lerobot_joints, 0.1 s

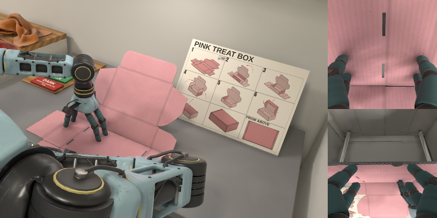R joints 66 20 -105 135 17 -110 21, 345 -23 32, 71 0 -71, 0 100 0, 84, tips 19 -50 131, 19 50 131, -19 50 131, -19 -50 131. L joints 78 28 -87 80 80 -86 -38, 527 116 14, 0 0 -100, 0 100 0, 112, tips 18 67 131, 19 -66 131, -19 -67 131, -19 67 131. Torso joints 586. Base. Camera -106 -411 633, 78 32 -54, 44 -89 11
{"right_j1.pos": 66.2, "right_j2.pos": 19.5, "right_j3.pos": -104.9, "right_j4.pos": 134.8, "right_j5.pos": 16.7, "right_j6.pos": -109.8, "right_j7.pos": 20.6, "right_grip.pos": 75, "right_thumb_x.pos": 18.6, "right_thumb_y.pos": -50.2, "right_thumb_z.pos": 131.5, "right_index_x.pos": 18.6, "right_index_y.pos": 50.2, "right_index_z.pos": 131.2, "right_middle_x.pos": -18.6, "right_middle_y.pos": 50.1, "right_middle_z.pos": 131.2, "right_ring_x.pos": -18.6, "right_ring_y.pos": -50.0, "right_ring_z.pos": 131.3, "left_j1.pos": 77.9, "left_j2.pos": 27.9, "left_j3.pos": -86.9, "left_j4.pos": 80.1, "left_j5.pos": 79.8, "left_j6.pos": -85.5, "left_j7.pos": -37.6, "left_grip.pos": 100, "left_thumb_x.pos": 18.4, "left_thumb_y.pos": 66.7, "left_thumb_z.pos": 131.4, "left_index_x.pos": 18.6, "left_index_y.pos": -66.4, "left_index_z.pos": 131.1, "left_middle_x.pos": -18.6, "left_middle_y.pos": -66.6, "left_middle_z.pos": 130.7, "left_ring_x.pos": -18.6, "left_ring_y.pos": 66.5, "left_ring_z.pos": 130.6, "t1.pos": 586.4, "forward.pos": 0.0, "left.pos": 0.0, "turn_left.pos": 0.0}

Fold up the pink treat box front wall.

{"right_j1.pos": 65.5, "right_j2.pos": 18.8, "right_j3.pos": -108.1, "right_j4.pos": 131.0, "right_j5.pos": 14.6, "right_j6.pos": -106.1, "right_j7.pos": 22.0, "right_grip.pos": 78, "right_thumb_x.pos": 18.6, "right_thumb_y.pos": -51.6, "right_thumb_z.pos": 131.4, "right_index_x.pos": 18.6, "right_index_y.pos": 52.1, "right_index_z.pos": 131.1, "right_middle_x.pos": -18.6, "right_middle_y.pos": 52.0, "right_middle_z.pos": 131.2, "right_ring_x.pos": -18.6, "right_ring_y.pos": -51.8, "right_ring_z.pos": 131.2, "left_j1.pos": 77.2, "left_j2.pos": 27.6, "left_j3.pos": -87.3, "left_j4.pos": 79.3, "left_j5.pos": 79.4, "left_j6.pos": -84.7, "left_j7.pos": -38.1, "left_grip.pos": 100, "left_thumb_x.pos": 18.1, "left_thumb_y.pos": 65.9, "left_thumb_z.pos": 131.0, "left_index_x.pos": 18.6, "left_index_y.pos": -64.8, "left_index_z.pos": 131.9, "left_middle_x.pos": -18.6, "left_middle_y.pos": -64.1, "left_middle_z.pos": 131.7, "left_ring_x.pos": -18.6, "left_ring_y.pos": 65.3, "left_ring_z.pos": 131.1, "t1.pos": 584.2, "forward.pos": -0.1, "left.pos": 0.0, "turn_left.pos": 0.0}
